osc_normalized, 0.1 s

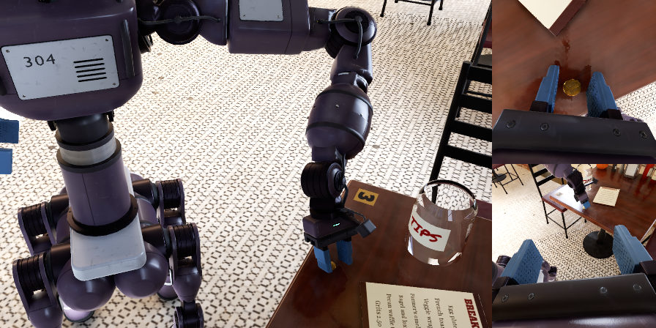R 453 -87 363, 3 97 -26, 99 0 12, 94. L 544 457 29, 40 6 -91, 15 -99 0, 39. Camera 1154 76 782, -77 24 -59, 30 95 0

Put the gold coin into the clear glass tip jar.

[0.000, 0.000, 0.000, 0.000, 0.000, 0.000, -1.00, 0.001, -0.003, -0.021, 0.000, 0.000, 0.000, 0.18]
